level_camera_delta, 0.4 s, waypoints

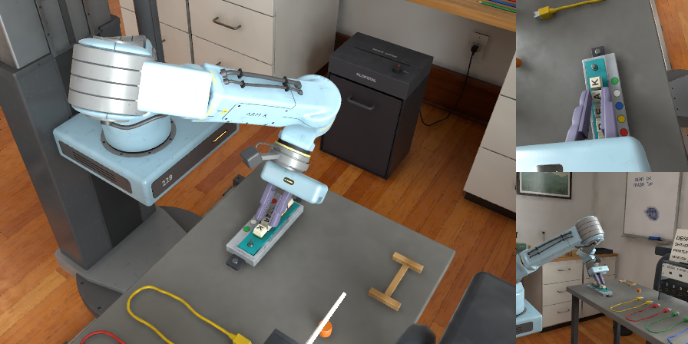R 10 662 592, -39 73 -55, -81 0 58, 15. Camera 1529, 0 69 72, 100 0 0

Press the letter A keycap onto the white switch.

R500500500500500501515
